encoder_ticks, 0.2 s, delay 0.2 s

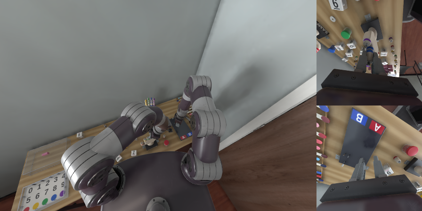R joints 9 41 29 100 0 10 -60, 401 -240 111, 0 0 -100, -79 62 0, 27. L joints -51 19 57 80 -29 41 150, 309 -4 172, 12 37 -92, -96 27 -1, 19. Torso joints 811. Base. Camera 13 -10 900, 60 -9 -79, -15 -99 0
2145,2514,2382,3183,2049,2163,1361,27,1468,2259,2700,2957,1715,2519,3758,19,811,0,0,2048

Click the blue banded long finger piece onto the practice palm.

2145,2509,2382,3187,2049,2164,1361,27,1468,2244,2705,2969,1716,2510,3759,34,810,0,0,2048
